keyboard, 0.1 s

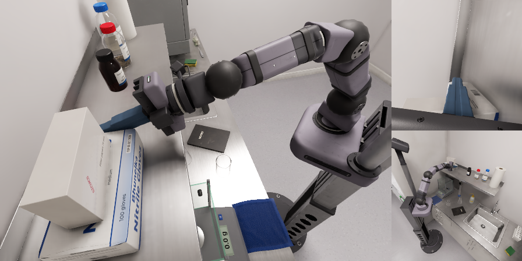R -221 296 266, -94 29 -16, 28 96 5, 0. Camera 1763, -6 76 65, 100 7 0

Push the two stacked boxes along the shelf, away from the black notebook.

> d3 w3
